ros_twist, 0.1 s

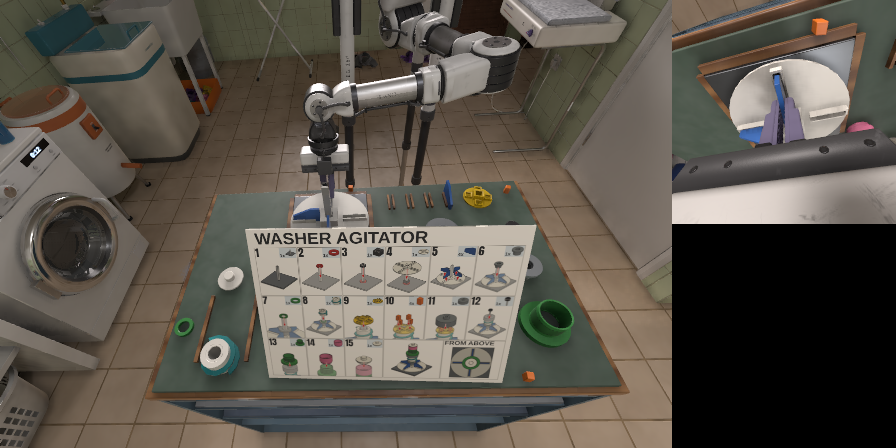R 673 -220 74, 21 1 -98, 0 100 1, 5. Base. Camera 1216 -167 627, -62 -5 -78, 0 100 -7

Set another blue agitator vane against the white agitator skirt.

twist: {linear: {x: -0.004, y: -0.002, z: -0.027}, angular: {x: 0.00, y: 0.00, z: 0.00}}
gripper: {position: 0.000}
cmd_vel: {linear: {x: 0.000, y: 0.000}, angular: {z: 0.00}}
